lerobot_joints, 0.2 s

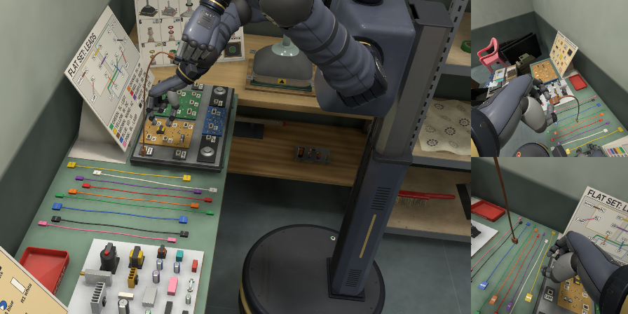R joints 68 17 -83 99 34 -72 93, 544 80 970, 0 34 -94, 100 -2 -1, 12, tips 15 27 124, 15 66 126, 6 43 74, -10 40 66, -21 39 60. L joints 142 28 -121 116 -81 101 -12, 481 193 1237, 42 0 -91, -1 -100 0, 4, tips 18 -33 107, 19 -59 108, 6 -45 63, -10 -43 56, -22 -42 51. Torso joints 755. Base. Camera 308 1279 1899, 1 -76 -65, -99 -8 7
{"right_j1.pos": 67.5, "right_j2.pos": 16.7, "right_j3.pos": -82.7, "right_j4.pos": 99.2, "right_j5.pos": 33.5, "right_j6.pos": -71.9, "right_j7.pos": 92.6, "right_grip.pos": 13, "right_thumb_x.pos": 15.3, "right_thumb_y.pos": 27.1, "right_thumb_z.pos": 124.1, "right_index_x.pos": 15.1, "right_index_y.pos": 65.7, "right_index_z.pos": 125.7, "right_middle_x.pos": 6.2, "right_middle_y.pos": 43.5, "right_middle_z.pos": 74.1, "right_ring_x.pos": -9.7, "right_ring_y.pos": 40.4, "right_ring_z.pos": 66.2, "right_little_x.pos": -21.4, "right_little_y.pos": 38.6, "right_little_z.pos": 59.6, "left_j1.pos": 142.4, "left_j2.pos": 27.7, "left_j3.pos": -120.5, "left_j4.pos": 115.6, "left_j5.pos": -81.5, "left_j6.pos": 101.4, "left_j7.pos": -11.7, "left_grip.pos": 4, "left_thumb_x.pos": 17.7, "left_thumb_y.pos": -32.8, "left_thumb_z.pos": 106.5, "left_index_x.pos": 19.2, "left_index_y.pos": -58.7, "left_index_z.pos": 108.2, "left_middle_x.pos": 6.4, "left_middle_y.pos": -44.6, "left_middle_z.pos": 62.9, "left_ring_x.pos": -10.1, "left_ring_y.pos": -43.3, "left_ring_z.pos": 55.7, "left_little_x.pos": -22.3, "left_little_y.pos": -42.2, "left_little_z.pos": 50.6, "t1.pos": 755.4, "forward.pos": 0.0, "left.pos": 0.0, "turn_left.pos": 0.0}

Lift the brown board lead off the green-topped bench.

{"right_j1.pos": 67.5, "right_j2.pos": 16.7, "right_j3.pos": -82.7, "right_j4.pos": 99.2, "right_j5.pos": 33.5, "right_j6.pos": -71.9, "right_j7.pos": 92.6, "right_grip.pos": 13, "right_thumb_x.pos": 15.4, "right_thumb_y.pos": 26.9, "right_thumb_z.pos": 124.2, "right_index_x.pos": 14.8, "right_index_y.pos": 66.1, "right_index_z.pos": 125.7, "right_middle_x.pos": 6.1, "right_middle_y.pos": 43.5, "right_middle_z.pos": 73.5, "right_ring_x.pos": -9.7, "right_ring_y.pos": 40.5, "right_ring_z.pos": 66.3, "right_little_x.pos": -21.3, "right_little_y.pos": 38.6, "right_little_z.pos": 59.7, "left_j1.pos": 142.4, "left_j2.pos": 27.7, "left_j3.pos": -120.6, "left_j4.pos": 115.7, "left_j5.pos": -81.5, "left_j6.pos": 101.4, "left_j7.pos": -11.7, "left_grip.pos": 0, "left_thumb_x.pos": 18.2, "left_thumb_y.pos": -37.0, "left_thumb_z.pos": 104.4, "left_index_x.pos": 20.2, "left_index_y.pos": -51.0, "left_index_z.pos": 104.1, "left_middle_x.pos": 6.4, "left_middle_y.pos": -44.6, "left_middle_z.pos": 62.8, "left_ring_x.pos": -10.4, "left_ring_y.pos": -42.6, "left_ring_z.pos": 55.9, "left_little_x.pos": -21.7, "left_little_y.pos": -41.8, "left_little_z.pos": 50.6, "t1.pos": 755.4, "forward.pos": 0.0, "left.pos": 0.0, "turn_left.pos": 0.0}
